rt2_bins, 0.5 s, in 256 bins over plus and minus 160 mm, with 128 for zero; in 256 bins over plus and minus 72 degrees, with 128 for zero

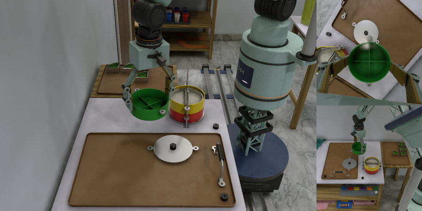R 738 216 161, 2 1 -100, 100 8 2, 148. Base. Camera 1088 1148 867, -31 -75 -59, -92 38 0

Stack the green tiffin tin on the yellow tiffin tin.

0 54 84 150 128 128 93 54 128 128 128
